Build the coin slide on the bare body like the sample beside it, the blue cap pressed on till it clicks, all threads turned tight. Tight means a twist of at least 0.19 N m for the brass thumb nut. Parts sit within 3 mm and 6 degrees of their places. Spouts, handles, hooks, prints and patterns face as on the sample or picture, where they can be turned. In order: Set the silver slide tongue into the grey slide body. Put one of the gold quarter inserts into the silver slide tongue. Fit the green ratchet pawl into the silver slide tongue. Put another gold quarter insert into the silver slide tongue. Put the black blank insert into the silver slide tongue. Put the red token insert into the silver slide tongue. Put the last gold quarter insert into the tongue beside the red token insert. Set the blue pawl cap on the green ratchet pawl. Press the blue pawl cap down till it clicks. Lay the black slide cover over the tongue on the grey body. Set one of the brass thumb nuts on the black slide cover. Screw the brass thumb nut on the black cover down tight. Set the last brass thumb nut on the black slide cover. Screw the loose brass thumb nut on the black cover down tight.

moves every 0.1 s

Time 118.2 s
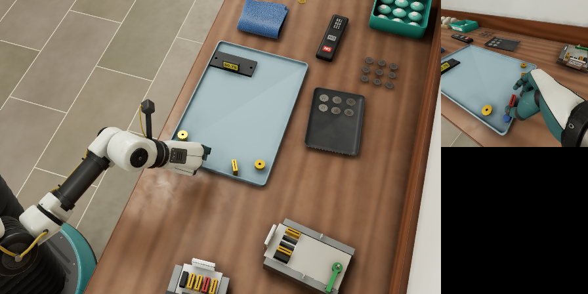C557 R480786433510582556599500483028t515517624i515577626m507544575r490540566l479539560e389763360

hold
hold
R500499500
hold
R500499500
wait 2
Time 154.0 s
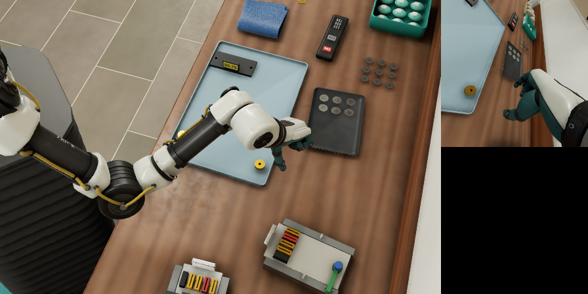C557 R538773423527595482554500584040t515509625i515584626m506543574r490540566l479539559e443755389

R485498531498481496500
R485498531499481496500
R485499531499480496500
R485499532499480496500
R485498531499480496500
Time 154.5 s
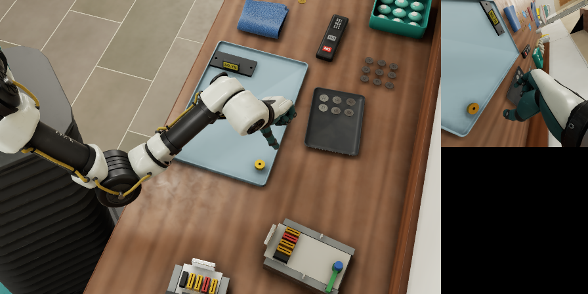C557 R531773440539592492521500598040t515509625i515584626m506543574r490540566l479539559e441757397

R485499531500480496500
R485498531500480496500
R485499530500481496500
R485499531501481496500
R485499531501480496500
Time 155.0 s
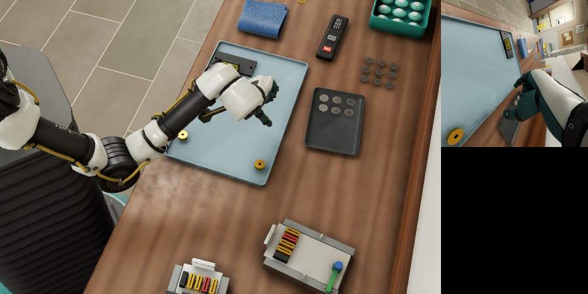C557 R524773456546588507486500599040t515509625i515584626m506543574r490540566l479539559e439757406

R486498530501480495500
R486498531501480495500
R486499530502481496500
R486499531502480497500
R486499530502480496500
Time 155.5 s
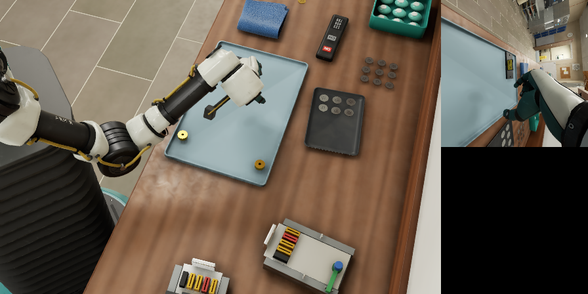C557 R518773472547584525453500588040t515509625i515584626m506543574r490540566l479539559e439755415

R486499530503480496500
R486498531503480497500
R486498530503481497500
R487498531503481497500
R487501530503480497500
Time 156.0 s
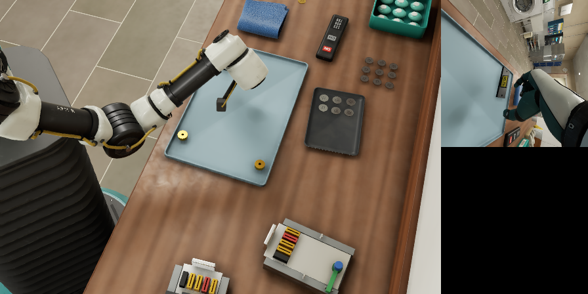C557 R511773489540580545425500566040t515509625i515584626m506543574r490540566l479539559e441750424

R487502530504480497500
R487506530504480498500
R488510529504481498500
R490519524503485498500
R492524517502489499500
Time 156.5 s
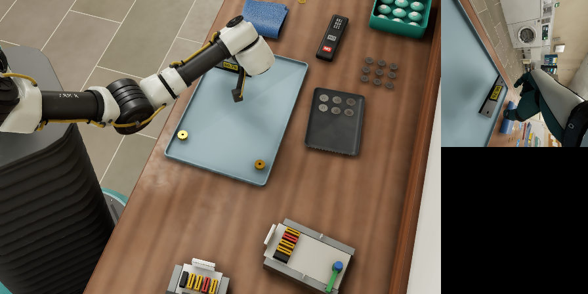C557 R505778504525575561408500538040t515509625i515584626m506543574r490540566l479539559e446741433

R495517508
hold
hold
hold
hold
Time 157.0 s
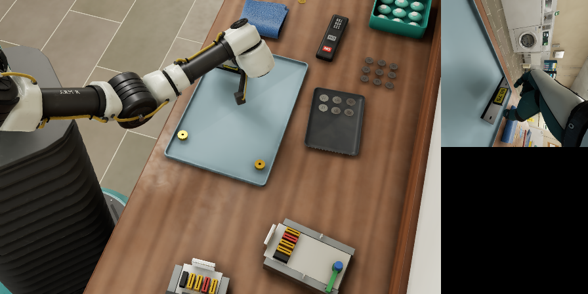C557 R504783506522574563406500534040t515509625i515584626m506543574r490540566l479539559e447738434

hold
hold
R500499501
hold
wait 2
R499504500
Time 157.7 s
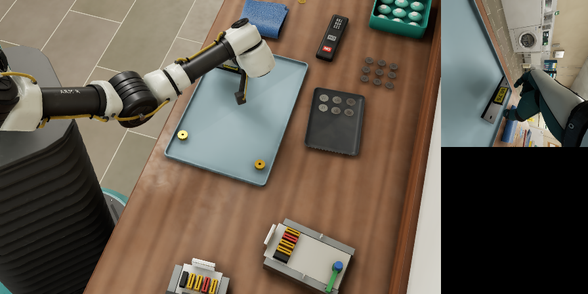C557 R504783506522574563406500534040t515509625i515584626m506543574r490540566l479539559e448738435

R499510500500499499500t500504500i500496500
R499513500
R499512500i500496500
Rt500503500i500495500
R498501500t500503500i500495500
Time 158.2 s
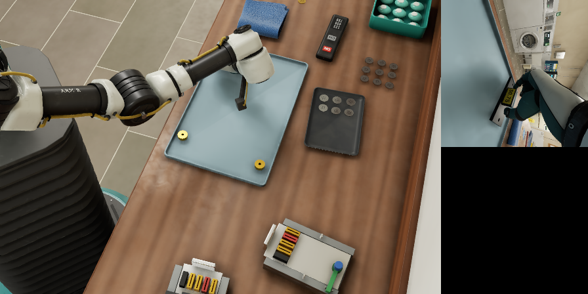C557 R504789506522574563406500533033t515513625i515578626m506543574r490540566l479539559e449737435

Rt500503500i500495500
Rt500504500i500499500
Rt500504500
Rt500503499i500495499
Rt500511498i501486497m500500498r500500498l500500499
Rt501518496i502478495m500500497r500500497l500500497
R499498500t502521496i503478495m500500497l501500497
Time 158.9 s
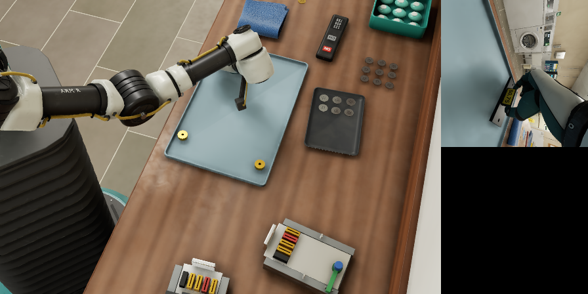C557 R504789506522574563406500533027t515516624i515574625m506543572r490540564l479539557e449737435

R500491496501502500500t502522496i503478495m500500497r500500497
R502478490501504500500m500500497r500500497l501501498
R505471477501508500500m500500497l500500498
R508472463501513499500m500500497r500500497l500500498
R509480453501517499500m500500497l500500498
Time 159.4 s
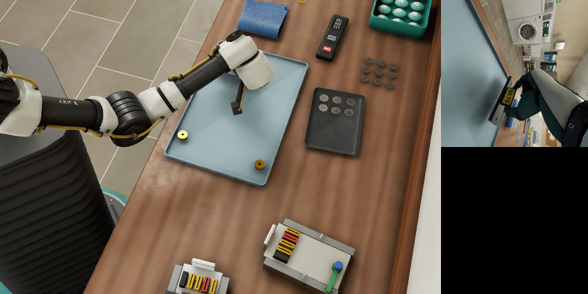C557 R507779494532573560411500546027t516516624i516573625m506544567r490540560l479539554e444746427

R510485450501518499500t500523495m500500497r500501497l500501498
R511490450501518499500
R512493449501518499500m500500497l500501498
R512495450501518499500
R512495450501518499500m500501498r500501499l500501499
